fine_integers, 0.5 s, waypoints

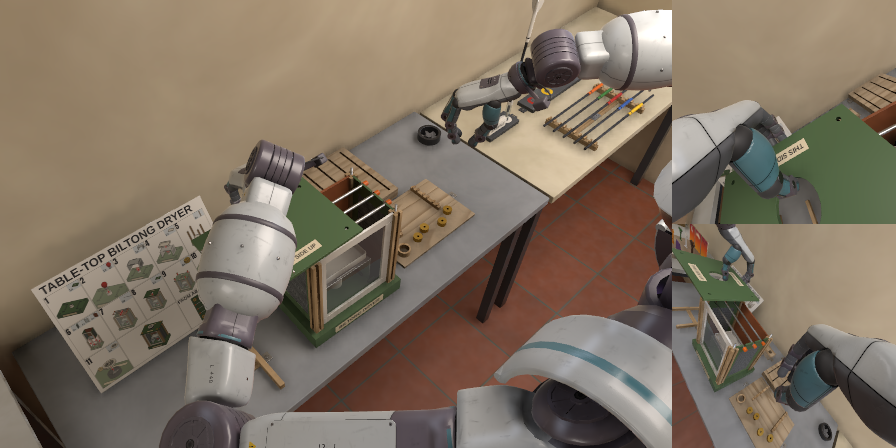R 569 -283 411, 6 4 -100, 87 49 7, 16, tips 21 39 153, 29 76 154, 5 76 154. L 730 169 350, -1 1 -100, -100 0 1, 63, tips 22 -15 153, 30 -99 155, 6 -99 154. Base. Camera 11 572 1241, 50 -43 -75, -65 -76 0
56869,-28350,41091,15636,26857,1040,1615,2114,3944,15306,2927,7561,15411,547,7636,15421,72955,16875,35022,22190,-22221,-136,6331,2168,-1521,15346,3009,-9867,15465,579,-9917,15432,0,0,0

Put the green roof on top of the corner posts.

56821,-28374,41058,15638,26862,1060,1636,2115,3909,15306,2925,7564,15409,548,7696,15427,74754,1152,33653,22005,-22394,-174,4883,2344,-4606,14842,2979,-7841,15165,590,-8801,15224,-2,-3,2
